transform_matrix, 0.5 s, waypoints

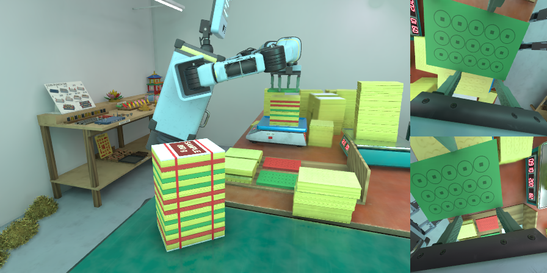R 513 -45 328, 0 -4 -100, 95 -32 1, 76. L 504 92 328, 1 2 -100, -95 32 0, 75. Base. Camera 130 -1419 464, -4 96 -27, 100 4 -2
right matrix: 0.324 0.946 -0.001 0.513 0.945 -0.324 -0.036 -0.045 -0.034 0.011 -0.999 0.328; gripper: 0.076
left matrix: -0.324 -0.946 0.008 0.504 -0.946 0.324 0.017 0.092 -0.018 -0.002 -1.000 0.328; gripper: 0.075
base: 0.000 0.000 0.000

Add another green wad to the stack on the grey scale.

right matrix: 0.323 0.946 0.001 0.513 0.946 -0.323 -0.025 -0.045 -0.024 0.009 -1.000 0.328
left matrix: -0.328 -0.944 0.008 0.503 -0.944 0.329 0.011 0.088 -0.013 -0.004 -1.000 0.329
base: 0.000 0.004 0.021
